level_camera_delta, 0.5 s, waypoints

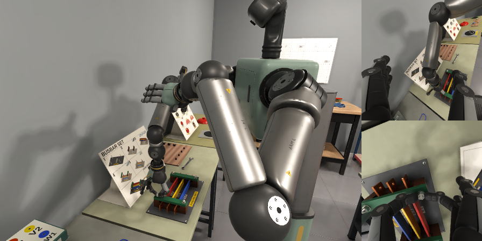R -106 644 838, -2 100 2, -85 -2 52, 11, tips 0 -16 129, 23 78 145, 0 13 131, -23 78 145. L -53 166 733, -39 37 84, 88 42 22, 126, tips 0 76 145, 23 -74 147, 0 -74 147, -23 -74 147. Base. Camera 1548, 0 31 95, 100 -1 0

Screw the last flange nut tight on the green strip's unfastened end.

R502501501505611503489t500506497i500500500m500488493r500499500 L500500500 B500500500
